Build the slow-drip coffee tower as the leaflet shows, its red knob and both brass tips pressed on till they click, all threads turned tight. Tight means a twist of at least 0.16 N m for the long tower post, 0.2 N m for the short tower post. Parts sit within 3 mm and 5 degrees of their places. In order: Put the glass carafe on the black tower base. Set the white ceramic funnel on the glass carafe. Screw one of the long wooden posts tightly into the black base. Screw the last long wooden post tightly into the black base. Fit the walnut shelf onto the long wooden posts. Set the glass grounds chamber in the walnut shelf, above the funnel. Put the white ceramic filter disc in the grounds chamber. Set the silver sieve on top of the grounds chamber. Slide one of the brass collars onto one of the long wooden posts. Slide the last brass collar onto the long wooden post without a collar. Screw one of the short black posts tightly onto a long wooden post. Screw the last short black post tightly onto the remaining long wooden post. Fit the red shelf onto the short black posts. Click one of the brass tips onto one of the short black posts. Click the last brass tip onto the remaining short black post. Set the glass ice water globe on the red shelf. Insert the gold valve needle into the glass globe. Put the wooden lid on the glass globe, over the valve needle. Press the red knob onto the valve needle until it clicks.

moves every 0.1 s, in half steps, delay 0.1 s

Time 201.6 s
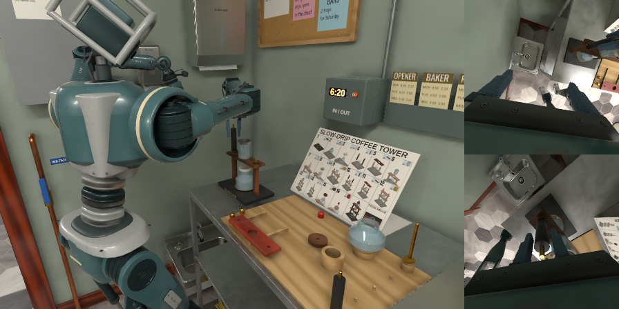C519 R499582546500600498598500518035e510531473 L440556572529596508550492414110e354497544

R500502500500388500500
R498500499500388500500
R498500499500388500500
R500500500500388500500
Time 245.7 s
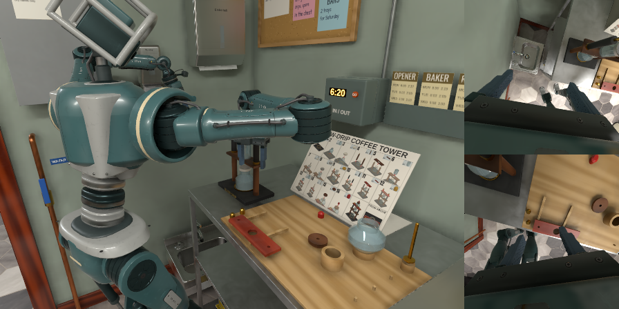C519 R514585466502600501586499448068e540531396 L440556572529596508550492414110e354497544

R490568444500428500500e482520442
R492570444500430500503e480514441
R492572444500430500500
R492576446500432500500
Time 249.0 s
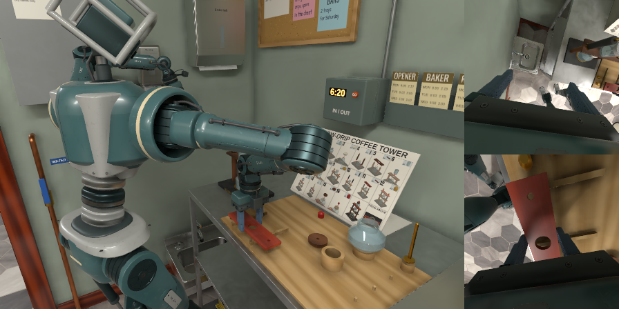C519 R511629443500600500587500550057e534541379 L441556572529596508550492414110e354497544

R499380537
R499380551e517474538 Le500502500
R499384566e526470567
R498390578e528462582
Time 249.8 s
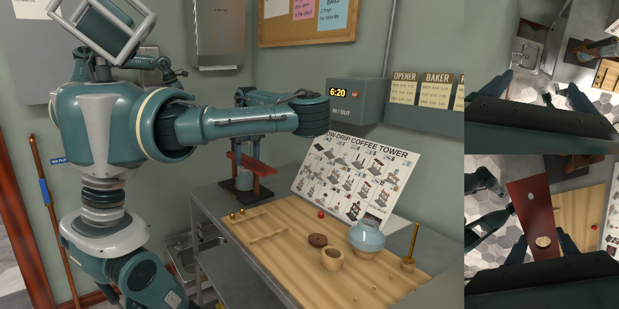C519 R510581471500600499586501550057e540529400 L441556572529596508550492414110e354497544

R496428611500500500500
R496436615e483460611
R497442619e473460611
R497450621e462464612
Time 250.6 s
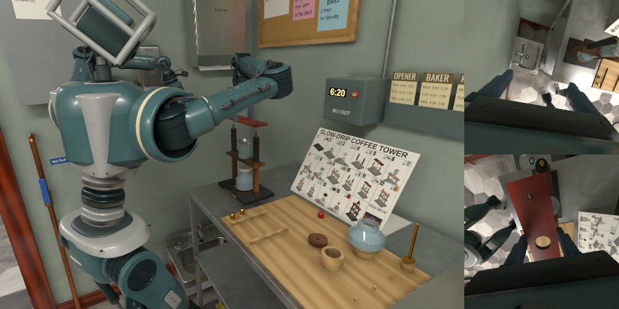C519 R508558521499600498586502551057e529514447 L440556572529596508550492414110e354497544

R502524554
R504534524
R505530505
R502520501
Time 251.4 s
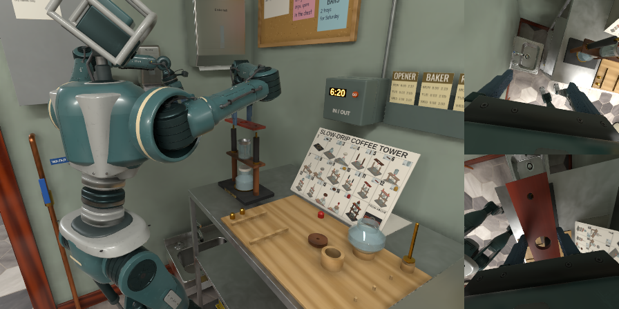C519 R508564531500600499586501551057e523517458 L440556572529596508550492414110e354497544

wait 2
R502504501502500501500
R502508501
R502512499502500501500
R501512498
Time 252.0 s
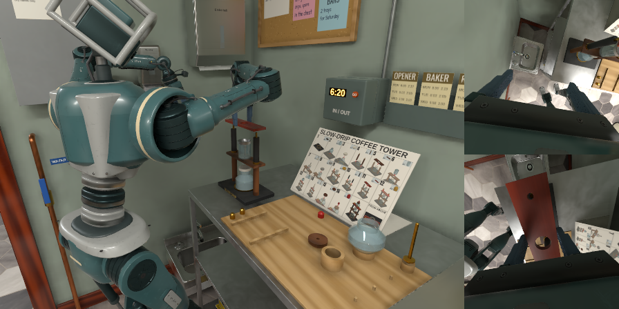C519 R509565531500600500586501551057e523518458 L440556572529596508550492414110e354497544

R500512500
R499510502
R500510500
R500512500
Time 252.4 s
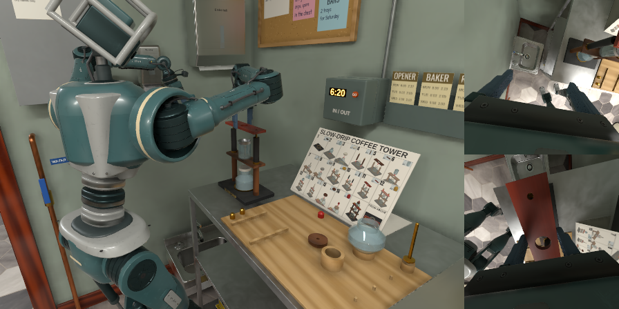C519 R509568531499600500586500551057e524519457 L440556572529596508550492414110e354497544

R500512500
R500512500
R500510500
R500510500
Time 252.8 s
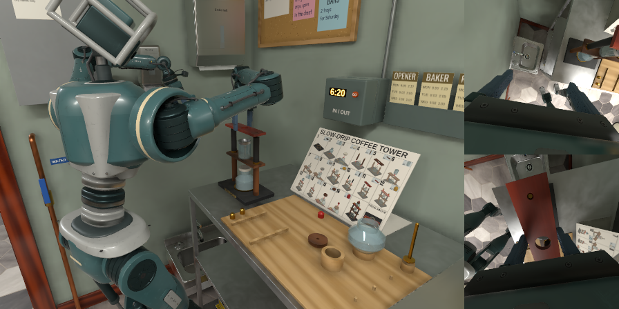C519 R509570531500600500586500551057e524520457 L440556572529596508550492414110e354497544

R500510500
R500512500
R500512500
R500510500
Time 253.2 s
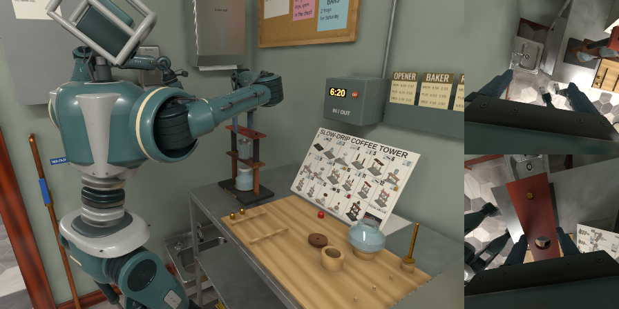C519 R509573531500600500586500551057e525522457 L440556572529596508550492414110e354497544

R500510500
R500500500
hold
hold
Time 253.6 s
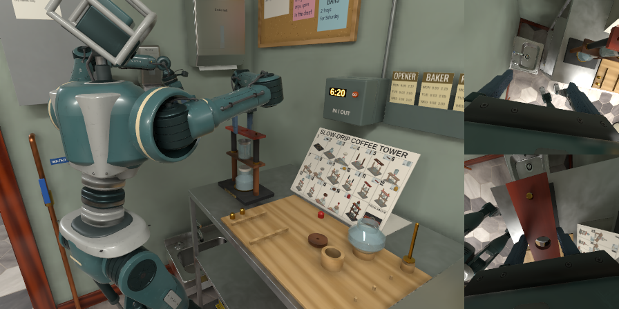C519 R509573531500600500586500551057e525522457 L440556572529596508550492414110e354497544

hold
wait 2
R500500500500500500512
hold
hold
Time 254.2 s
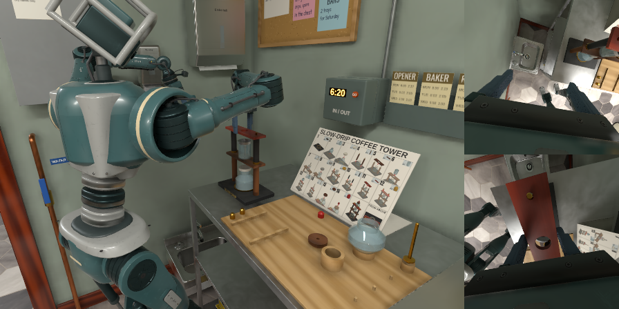C519 R509573531500600500586500551058e525522457 L440556572529596508550492414110e354497544

hold
R501488496
R501466490
R499444467500502500490
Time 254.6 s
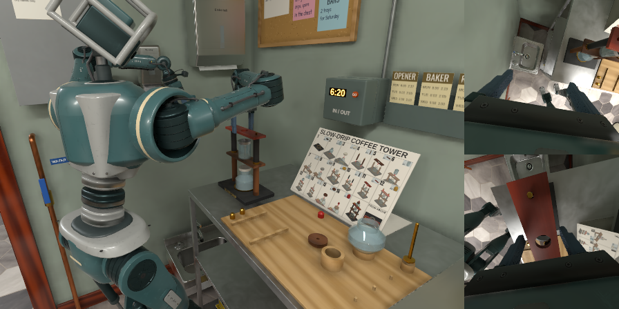C519 R509571530500600500586500551069e525521457 L441556572529596508550492414110e354497544

R495434434
R493448403500502500479
R492478382
R492514376498502499482
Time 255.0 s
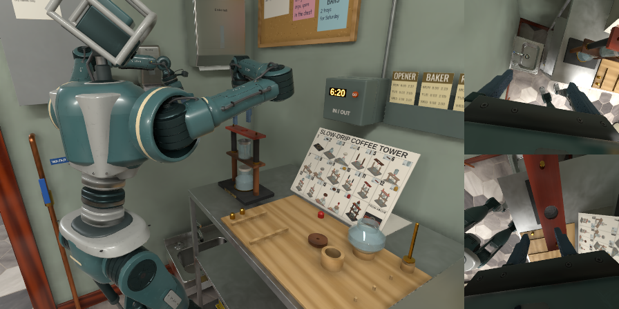C519 R508560515500600501587500550046e530516447 L440556572529596508550492414110e354497544

R492544382
R493572395
R493594409498502501500e523538421
R495610426
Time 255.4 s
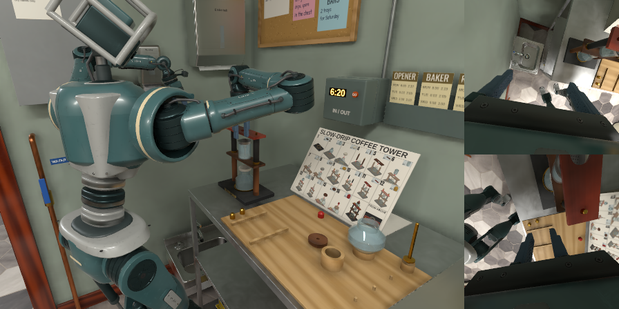C519 R506570491501600500587499549032e538520426 L440556572529596508550492414110e354497544

R496618443
R497622458
R496626468
R497624479
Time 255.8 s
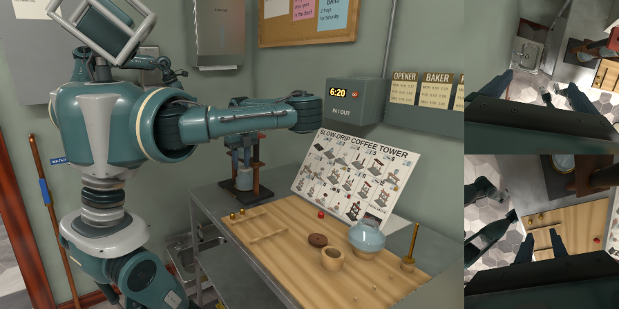C519 R505596480500600500587500549032e541531415 L440556572529596508550492414110e354497544

R499618487e499546504
R500600494e500532508
R501574498502500501500
R500546500
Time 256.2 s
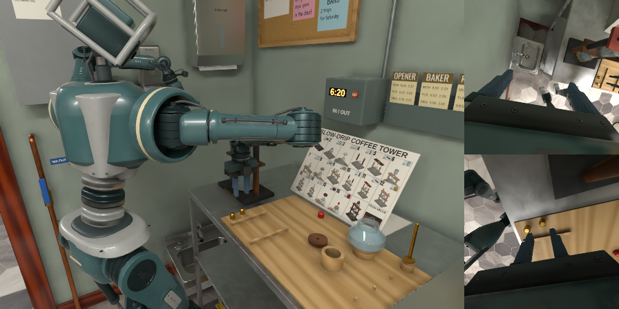C519 R505619477500600499587500549032e541540416 L440557572529596508550492414110e354497544

R500524500
R500512500
hold
R500502500
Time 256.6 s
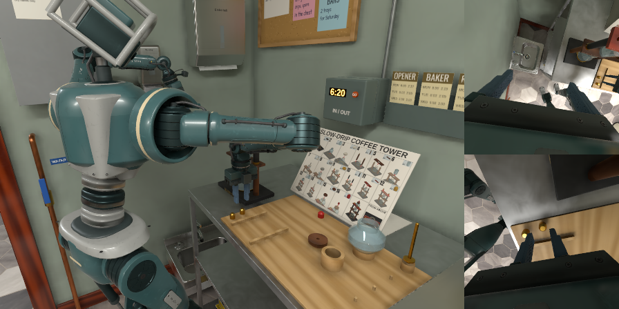C519 R505624477500600500587500549032e541544416 L441556572529596508550492414110e354497544

R500500500
hold
hold
R502518501500502500500
R504538501
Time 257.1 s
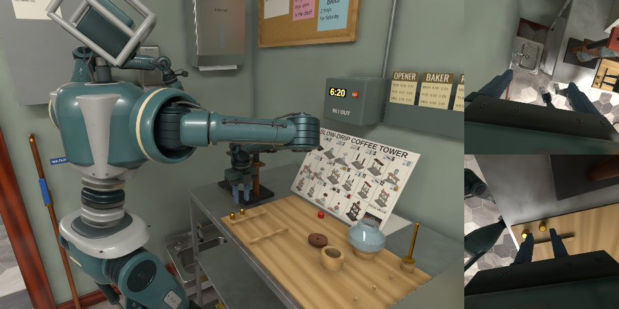C519 R505624477500600500587500549032e541544416 L440556572529596508550492414110e354497544

R504546501
R502542501
R500534500
R500526500
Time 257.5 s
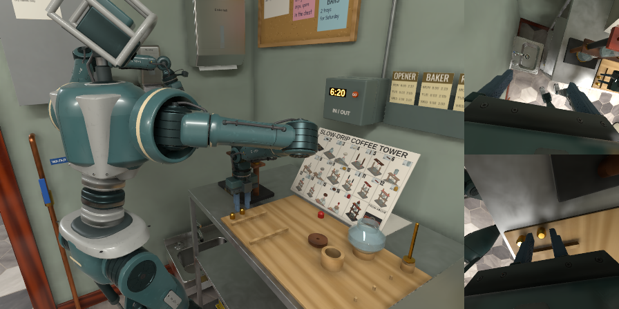C519 R505633477500600500588500548032e540548418 L441556572529596508550492414110e354497544

R500516500
R500508500
hold
hold
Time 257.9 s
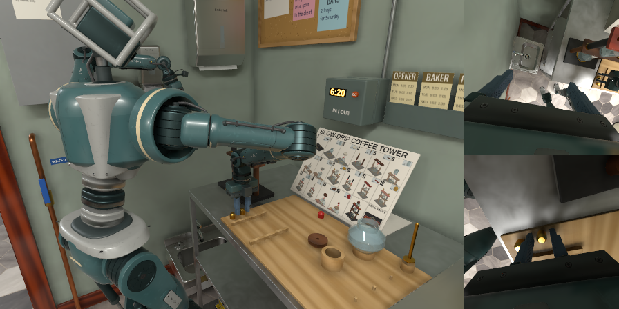C519 R505636477500600500588500548032e540549419 L441556572529596508550492414110e354497544

R500500500500500500477
hold
hold
hold
hold
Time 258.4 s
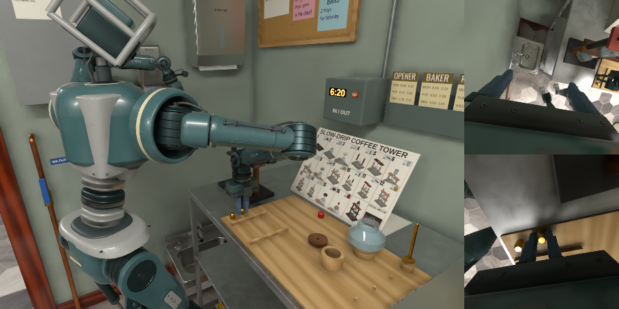C519 R505637477500600500588500548019e540550419 L440556572529596508550492414110e354497544

hold
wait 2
R500474500
R500446500
R500412500
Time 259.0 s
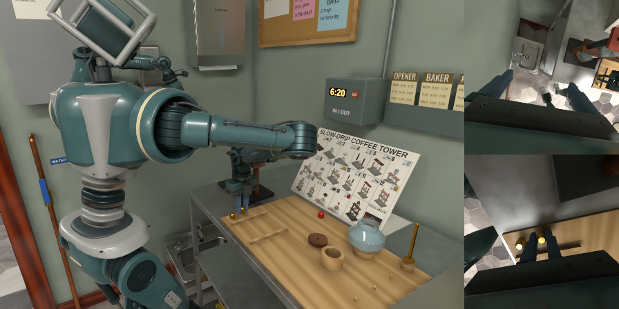C519 R505635477500600500588500548018e540549418 L441556572529596508550492414110e354497544

R500388500e505448483
R499374502e504442485
R498372506e503444490 Le500500500
R497374518e498450508
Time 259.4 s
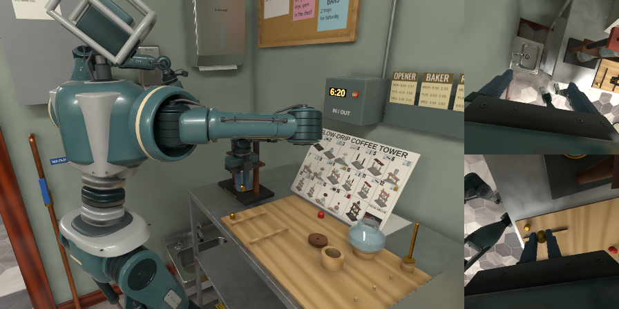C519 R505612478500600501588500548018e541539414 L441556572529596508550492414110e354496544

R497374536e497448526
R496384555e493452548
R494392571e486448567
R493402583
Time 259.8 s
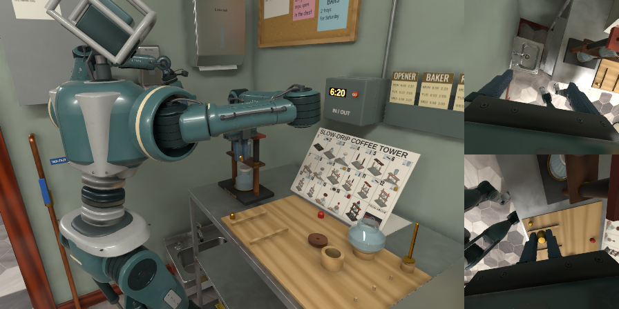C519 R505586484500600500588500548018e541528419 L441556572529596508550492414110e354496544

R492406593
R490416601
R490426607
R491438613
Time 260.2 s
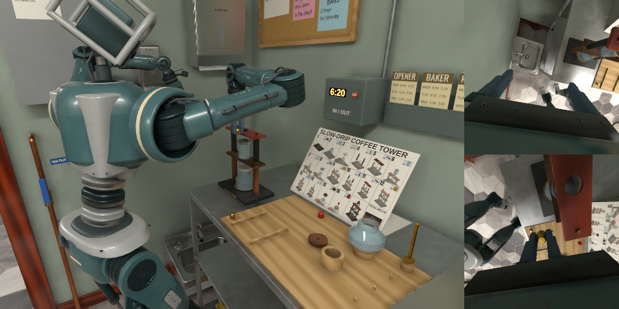C519 R503564506499600500588501548018e535518436 L441556572529596508550492414110e354497544

R489448619
R491462622501500498500
R491476620
R493502604
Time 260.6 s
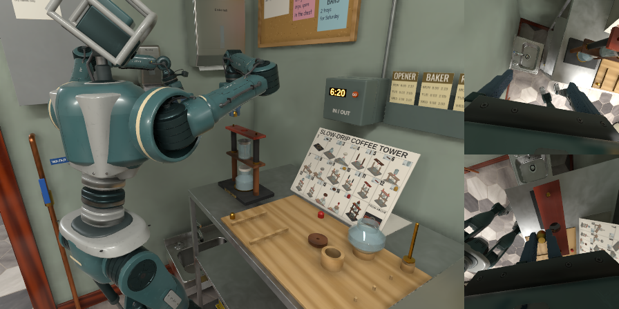C519 R501555528499600499588501548018e521513458 L441556572529596508550492414110e354497544

R495528579
R500544548
R503548521
R504536507
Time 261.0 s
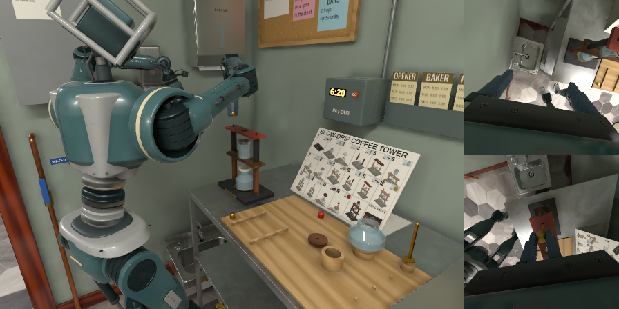C519 R499558545500600499588501548018e507516472 L440556572529596508550492414110e354497544

R502522501
R502510501
hold
R501502498
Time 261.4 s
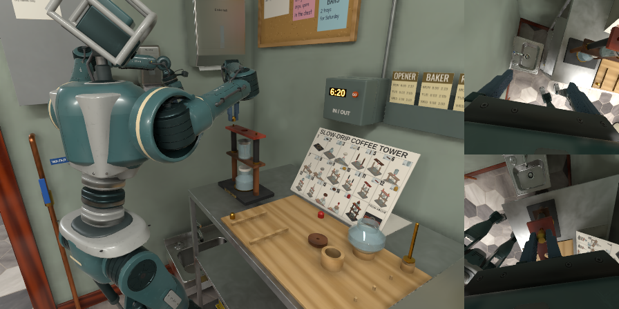C519 R499564546500600499588500548018e508518473 L440556572529596508550492414110e354497544

hold
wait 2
R499502502
R499506502
R499510502
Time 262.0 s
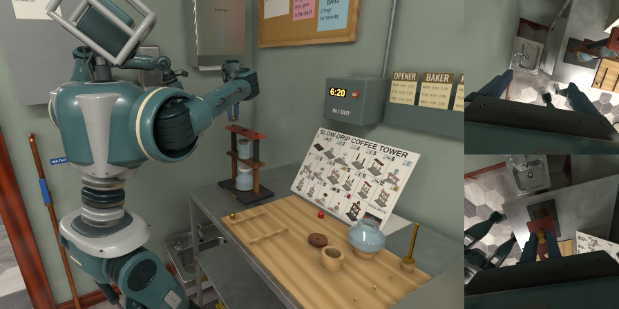C519 R499564546500600499588500548018e508519473 L440556572529596508550492414110e354497544

R499512502
R500510500
R498510499
R500510500
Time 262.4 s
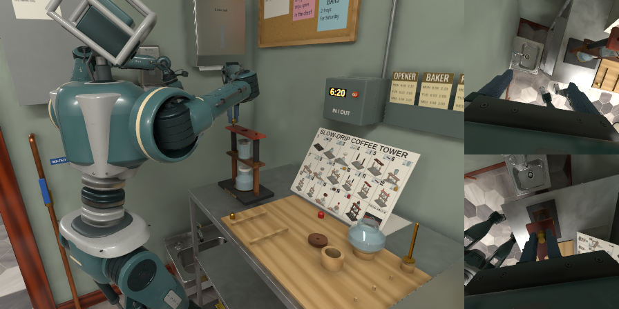C519 R499566546500600499588500548018e508520473 L440556572529596508550492414110e354497544

R500510500
R500510500
R500512500
R500516500
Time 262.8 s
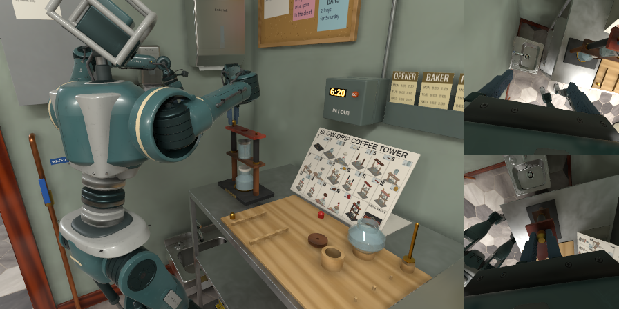C519 R499568546500600500588500548018e509520473 L440556572529596508550492414110e354497544

R500518500
R500520500498500501500
R500524500
R500528500
